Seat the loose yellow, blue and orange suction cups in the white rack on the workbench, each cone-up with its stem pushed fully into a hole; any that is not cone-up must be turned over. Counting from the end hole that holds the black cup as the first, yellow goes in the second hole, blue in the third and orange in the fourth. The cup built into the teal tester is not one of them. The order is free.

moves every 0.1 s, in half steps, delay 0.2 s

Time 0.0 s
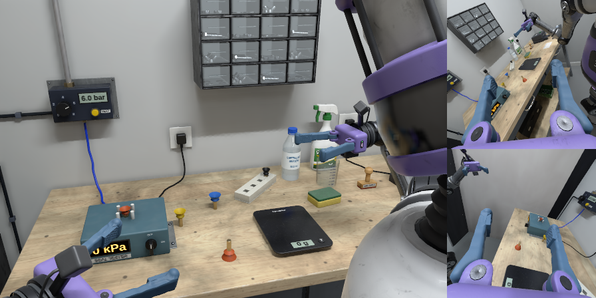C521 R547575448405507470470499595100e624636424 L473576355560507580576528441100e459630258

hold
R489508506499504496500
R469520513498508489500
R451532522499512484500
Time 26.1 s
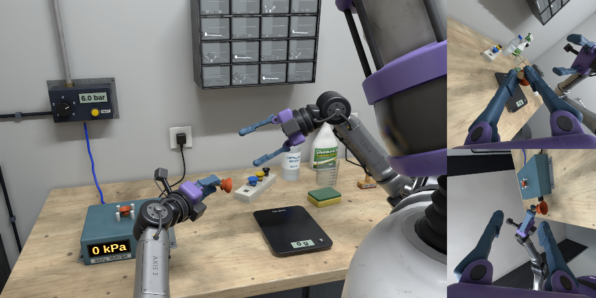C521 R513580458411545502541583461065e616614449 L492599454553500585538411476011e477617330

R480506500497500508500 L485466503512498468500e508502503
R482506501499500508500 L487468504511498470500e508502503
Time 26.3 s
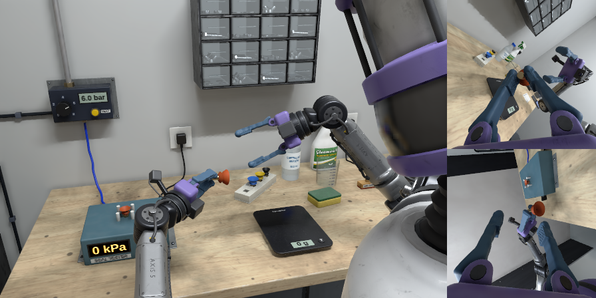C521 R509581458409542502537583460065e614616449 L490594454551486585523407471011e479617330

R484506501499500506500 L489472504511498471500e509502506
R488504500497500506500 L491478503508498477500e511502504
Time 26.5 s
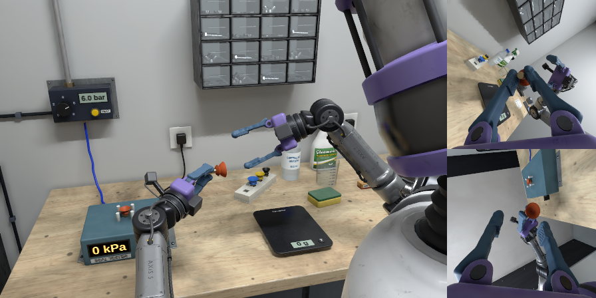C521 R507581458408539501535584459065e613618448 L489591454548477585512406467011e479617331

R490504500497500506500 L494482501507498483500e510502504
R494504499 L496490499504500490500
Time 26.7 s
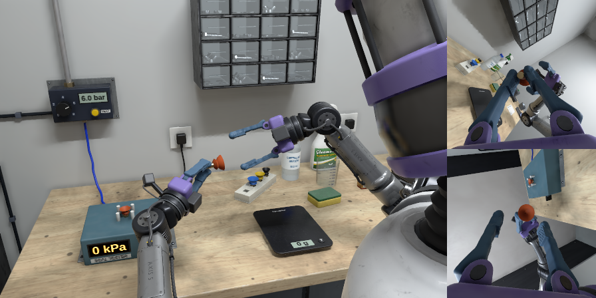C521 R506582458407537501534585459065e612619448 L488589455546471584505406465011e480617331

R498502500
hold
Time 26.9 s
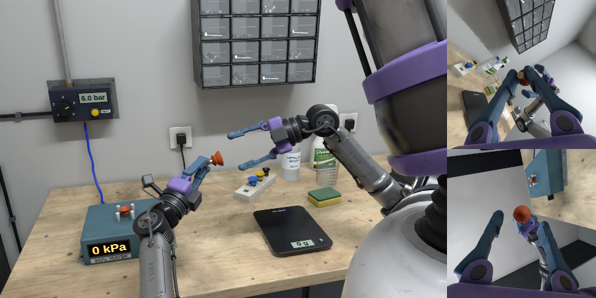C521 R505582458407536501532585458065e612620447 L487587455544467584500407463011e481618331

hold
R486506500500500500496
R470512499500500498492
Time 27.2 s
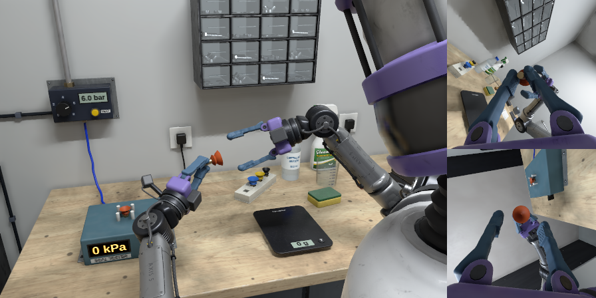C521 R505582458407536501532585458065e612620447 L487587455544466583499407463011e481618331

R460514499
R458516499502502500495
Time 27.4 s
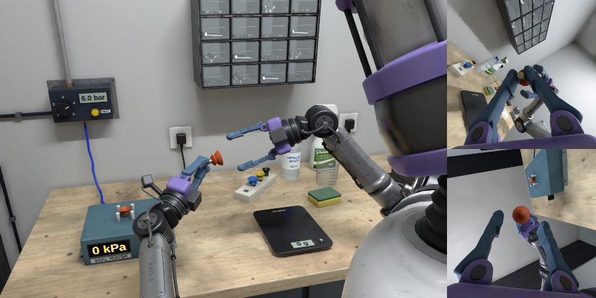C521 R503583458407536501532585458061e610619448 L487587455544467583499407463011e481618331

R464514500
R474510499500500500500
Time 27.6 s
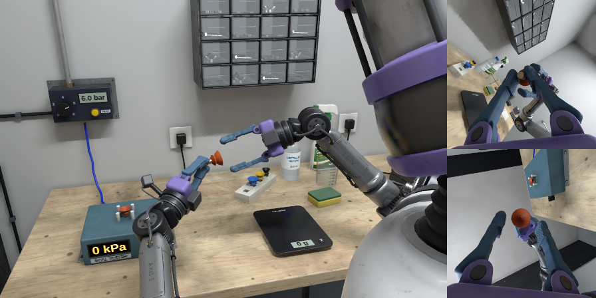C521 R499584458407537501533584458057e609619449 L487587455544467583499407463011e481618331

R486504500
hold
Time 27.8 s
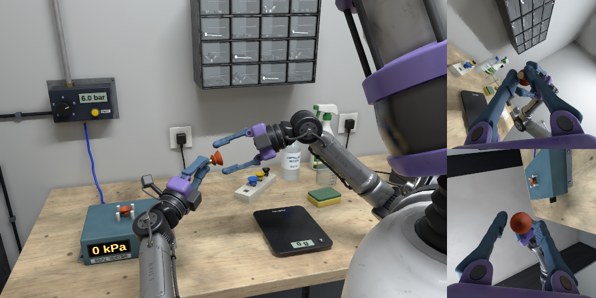C521 R495586458407536502532585458052e606619449 L487587455544467583499407463011e481618331

hold
R500500500500500500473
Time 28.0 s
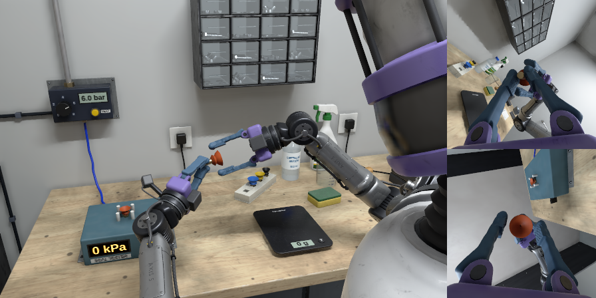C521 R493587457407537501533585458052e605619450 L487587455544467583499407463011e481618331

hold
hold
hold
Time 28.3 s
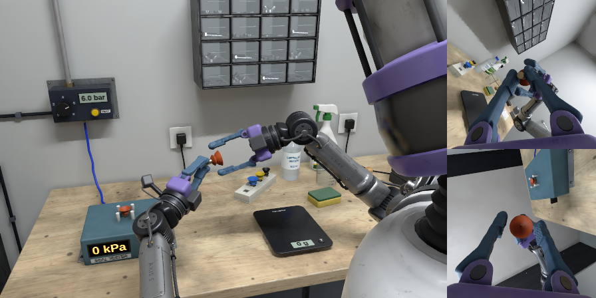C521 R493587457407536501533585458052e605619450 L487587455544467583499407463011e481617331

hold
hold
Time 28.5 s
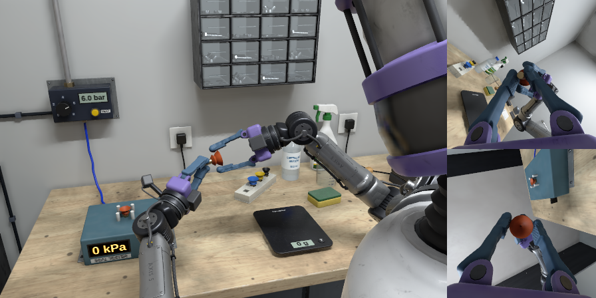C521 R493587457407537501533585458035e605619450 L487587455544467583499407463011e481617331

hold
hold
L502500500500500500529
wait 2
R500500500
L500500500
hold
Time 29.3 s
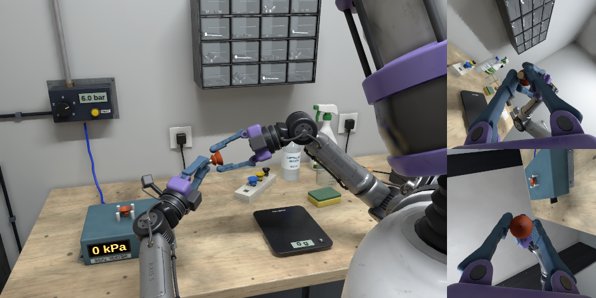C521 R493587457407537501533585458034e605619450 L487587455544467584499407463011e481618331

hold
hold
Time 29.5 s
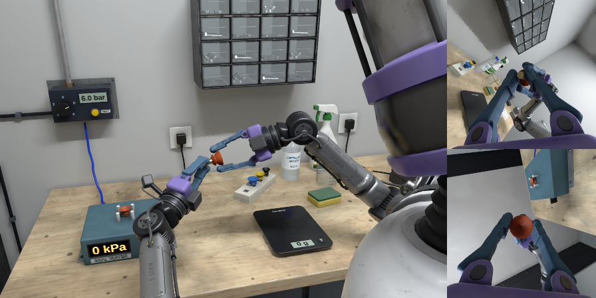C521 R493587458407537501533585458034e605619450 L487587455544467583499407463012e481618331

hold
hold
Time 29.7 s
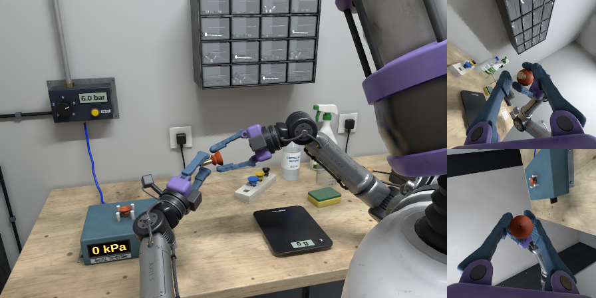C521 R493587457407537501533585458034e605619450 L487587455544467583499407463040e481618331

R511498504 L495504491
R532494514 L486510473
R545498530501500496500 L479516456
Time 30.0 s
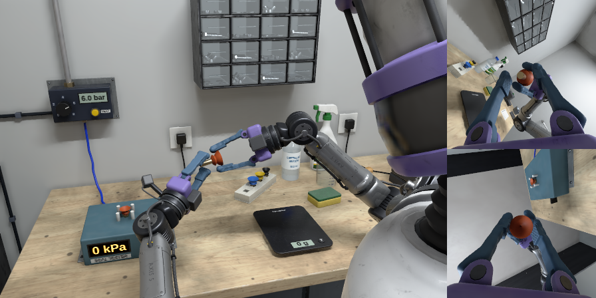C521 R493587457407537501533585458034e605619450 L487587455544467583499407463040e481617331

R548510549504500489500 L477518445
R538524560508502479500 L478516439500500500514
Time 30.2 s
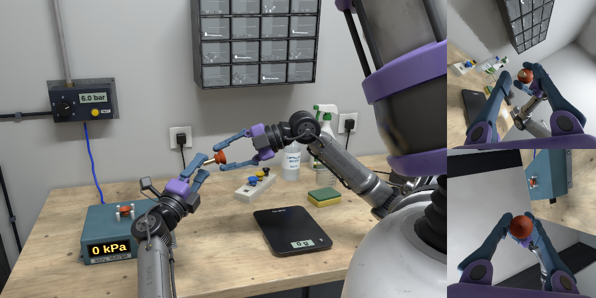C521 R498586460407537501533585458034e609619449 L485588451544467584500407463040e478622326

R524532561511502471500 L483514436
R514534559512502466500 L485510434502500500529
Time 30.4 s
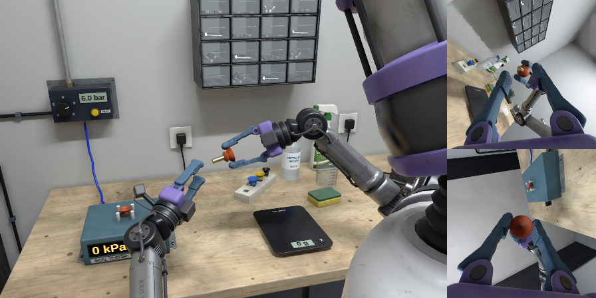C521 R502587464408540502536584459034e611618449 L483590446543467584500407463040e477624323

R512532559512502464500 L487508433
R510532559512504464500 L489508435500502500517
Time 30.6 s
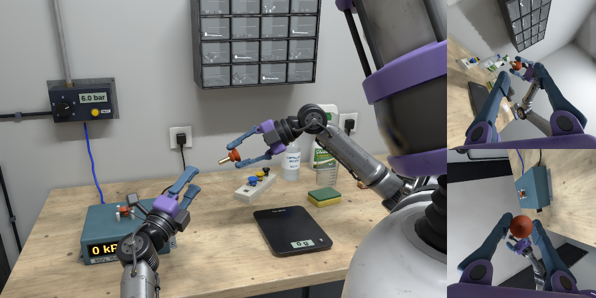C521 R505592472415552505547580463034e613610452 L481592437543467584500407463059e473630313

R512534559514504464500 L489508435
R512532557514502464500 L492506444502502500517
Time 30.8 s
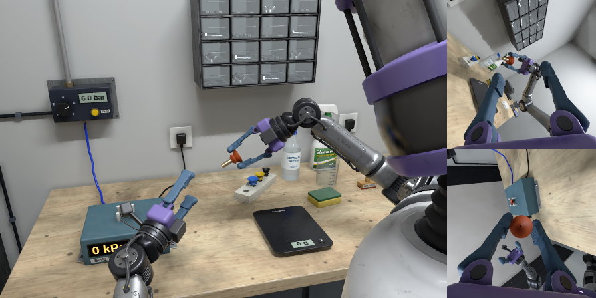C521 R506594477421560507555576466034e613606454 L480592432543467584500407463069e472631309

R510532557512502466500 L494504454
R510532557512504466500 L495502471
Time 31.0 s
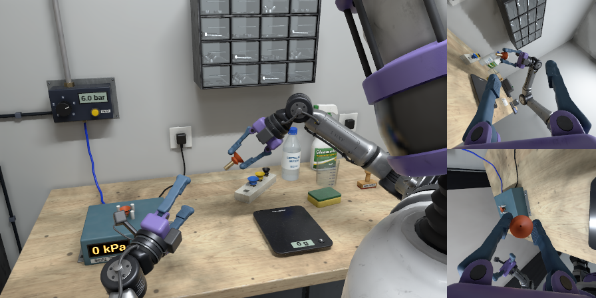C521 R508599486433573512567567469034e609600458 L478594423543467584500407463089e469635300

R510534557514504464500 L498502487
R510532557514502464500
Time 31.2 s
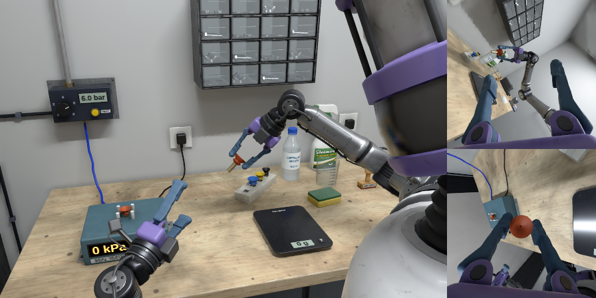C521 R509603492443580516575559472034e604598459 L478594418543467584500407463100e468636296

R510532557514502464500
R512532557514504466500
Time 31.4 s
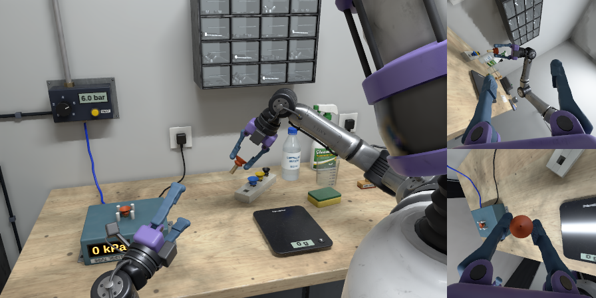C521 R510606498455587521583550474034e598597461 L478594418544466583500407463100e468636296

R511530555514504466500
R511530555514502464500
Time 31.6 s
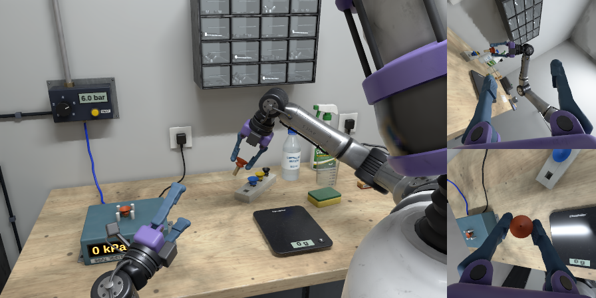C521 R511610505467591525589539475034e593596461 L478594418544466583500407463100e468636296

R510530557514502464500
R510534557514502466500
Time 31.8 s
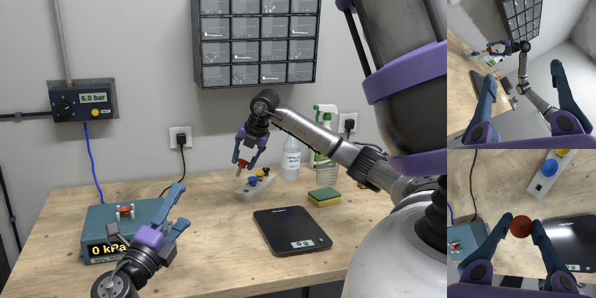C521 R512612509476593529592531476034e590596462 L478594418544466583500407463100e468636296

R510542559514502466500
R509550554511502471500
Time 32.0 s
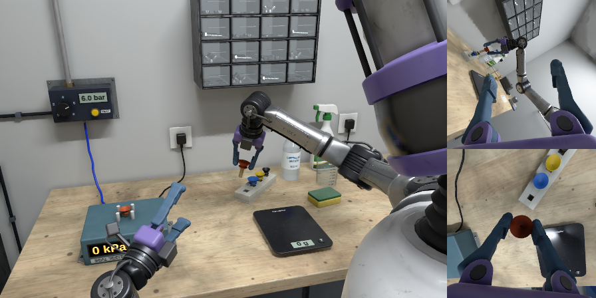C521 R514616515490594533595519476034e585595462 L478594418544466583500407463100e468636296

R507558542507500483500
R505558527505500493500
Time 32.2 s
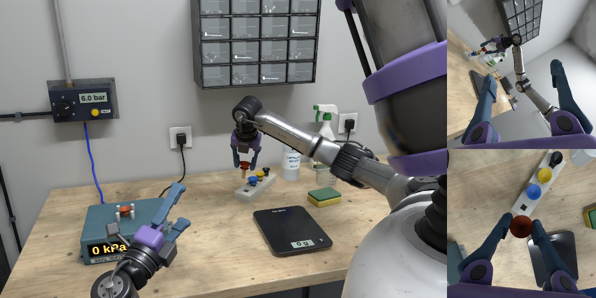C521 R515622523505592538597505476034e577594461 L478594418544466583500407463100e468636296

R503550517
R503532509
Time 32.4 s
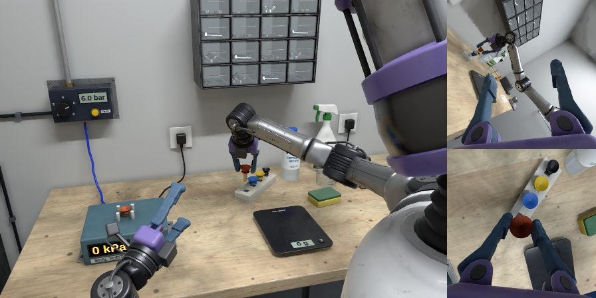C521 R516628528510591540597500476034e575595461 L478594418544466583500407463100e468636296

R500514502
hold
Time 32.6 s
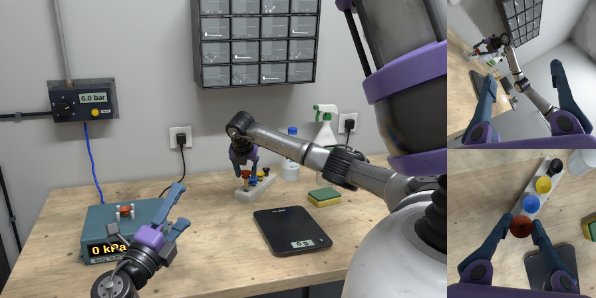C521 R516632529510591541597500475034e575596461 L478594418544466583500407463100e468636296

hold
hold
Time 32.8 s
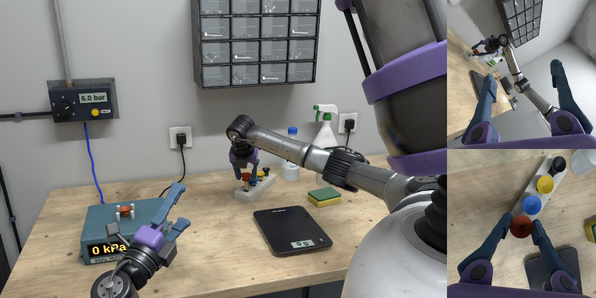C521 R517634529510591541597500476034e575597460 L478594418544466583500407463100e468636296

R500502500
R500506500
R500510500
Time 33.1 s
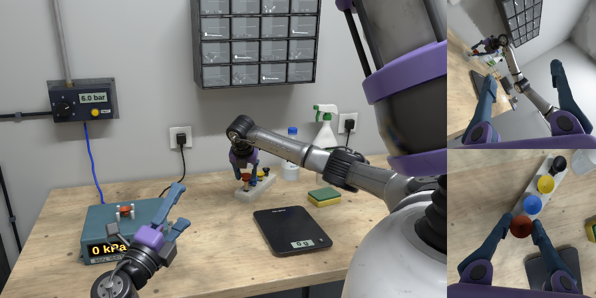C521 R516634529510591541597500476034e575597460 L478594418544466583500407463100e468636296

R500510500
R500510498
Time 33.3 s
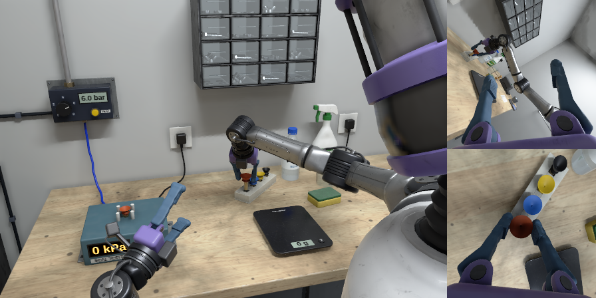C521 R516634529510591541597500476034e575597460 L478594418544466583500407463100e468636296

R500510498
R500510500
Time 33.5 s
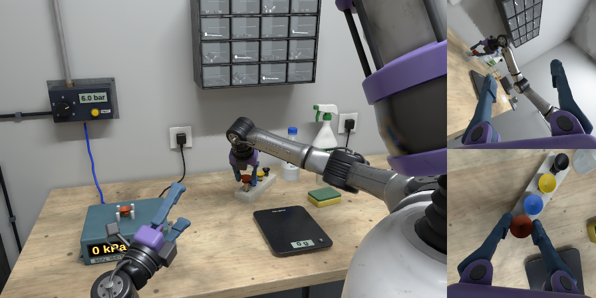C521 R516636529510591541597500476034e575597460 L478594418544466583500407463100e468636296

R500510500
R500510500
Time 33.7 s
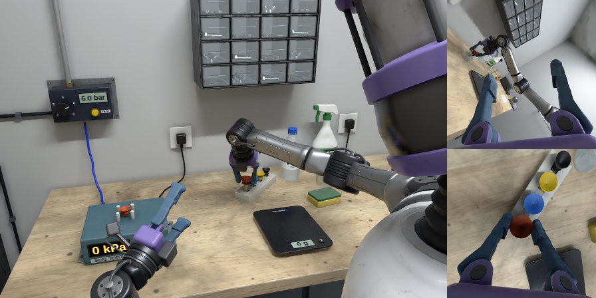C521 R516636529510591541597500476034e576598460 L478594418544466583500407463100e468636296

R500510500
R500510500
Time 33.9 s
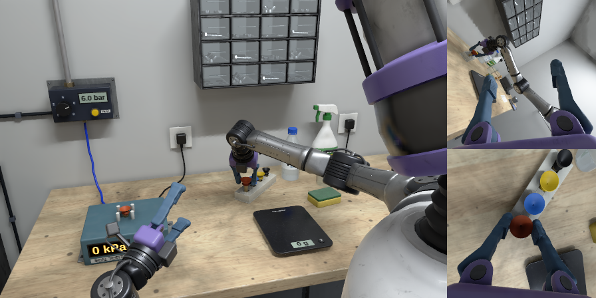C521 R517638529510591541597500476034e576598460 L478594418544466583500407463100e468636296

R500510500
R500510500
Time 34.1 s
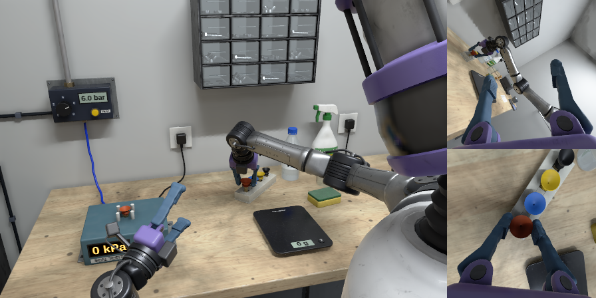C521 R517639529510591541597500476034e576599460 L478594418544466583500407463100e468636296

R500510500
R500508500
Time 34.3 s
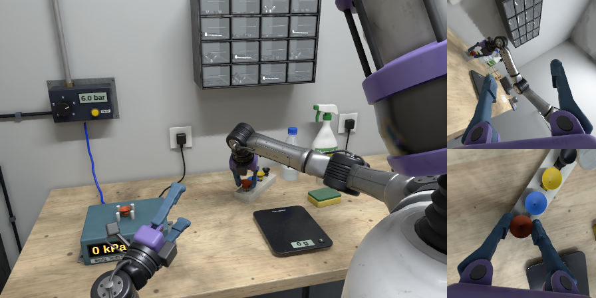C521 R517640529510591541597500476034e576599460 L478594418544466583500407463100e468636296

R500510500
R500508500500500500519
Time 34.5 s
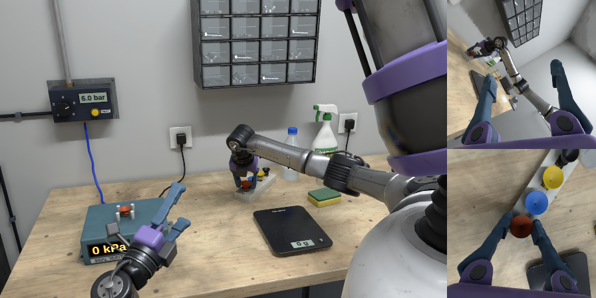C521 R517641529510591541597500476034e576599460 L478594418544466583500407463100e468636296

hold
R500500500
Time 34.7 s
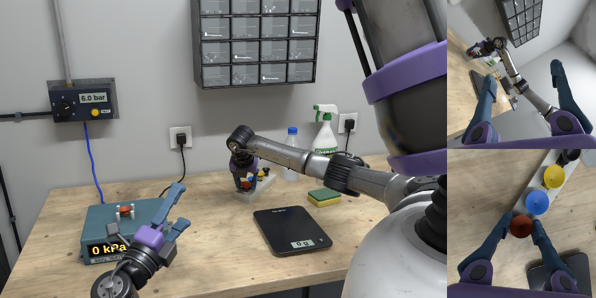C521 R517642529510590541597501476034e576600460 L478594417544466583500407463100e468636296

hold
hold
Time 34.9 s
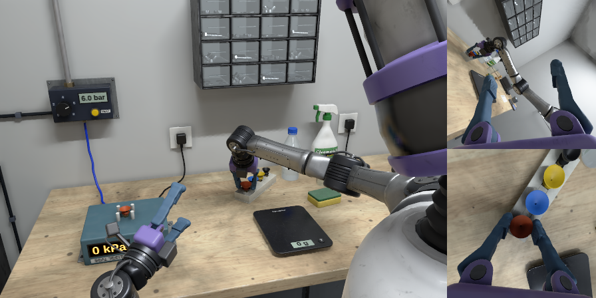C521 R517642529510591541597500476042e576600460 L478594418544466583500407463100e468636296

hold
hold
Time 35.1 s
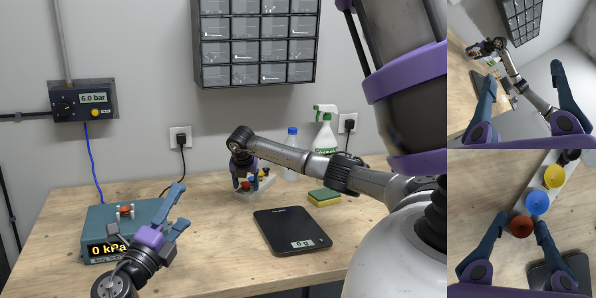C521 R517642529510591541597500476053e576600460 L478594418544466583500407463100e468636296

hold
R500478500
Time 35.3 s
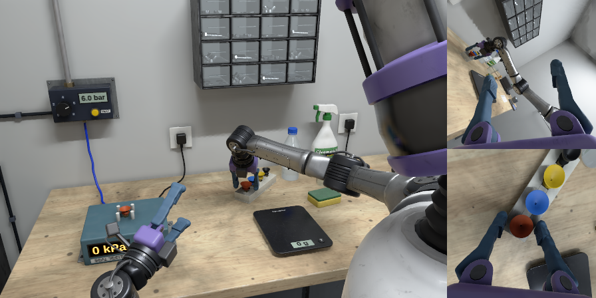C521 R517642529510591541597500476053e576599460 L478594418544466583500407463100e468636296

R500452498
R506432487
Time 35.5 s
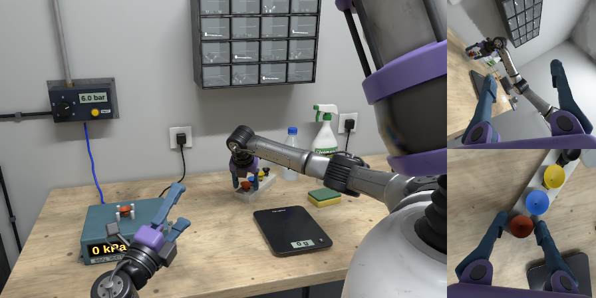C521 R517640529510591541597500476053e576599460 L478594418544466583500407463100e468636296

R515426472500500500516
R527432448
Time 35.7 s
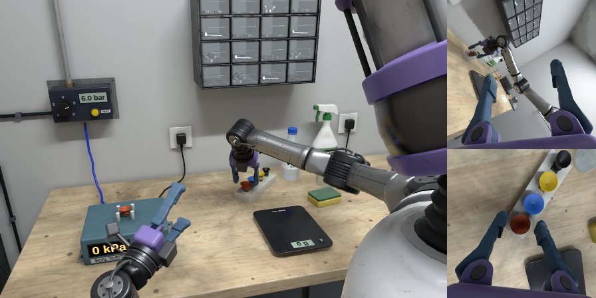C521 R517633528510591541597500476053e577597461 L478594418544466583500407463100e468636296

R537442429500500500531
R539452426
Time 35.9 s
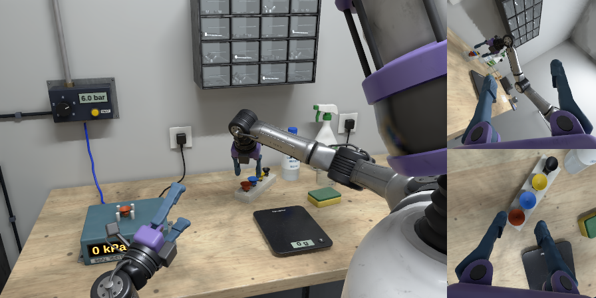C521 R520625523510590542597501476068e582595462 L478594418544466583500407463100e468636296

R538460432498500500517
R530470442e542484501
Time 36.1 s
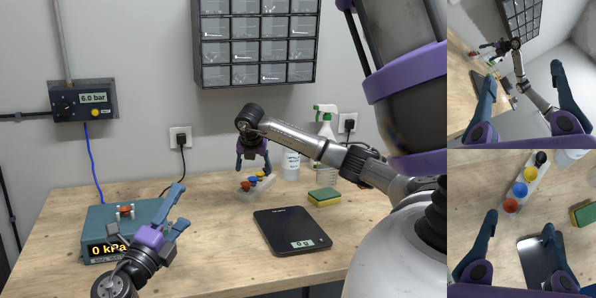C521 R524619514509590542597501476085e589594462 L478594418544466583500407463100e468636296

R522480457e532480502
R512490476498502498500e518486501
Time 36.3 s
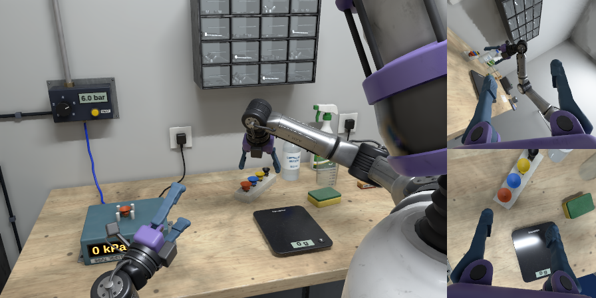C521 R527615508509590542597502476100e594593462 L478594418544466583500407463100e468636296

hold
R500502498
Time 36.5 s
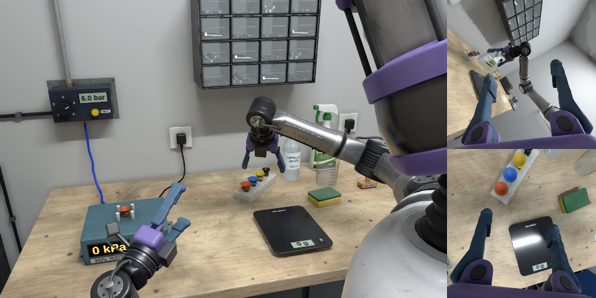C521 R529614505510590542597501476100e597591462 L478594418544466583500407463100e468636296

hold
hold
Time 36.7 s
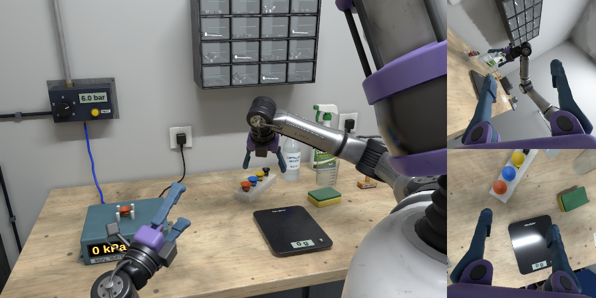C521 R529614505510590542597501475100e597591462 L478594418544466583500407463100e468636296

hold
hold
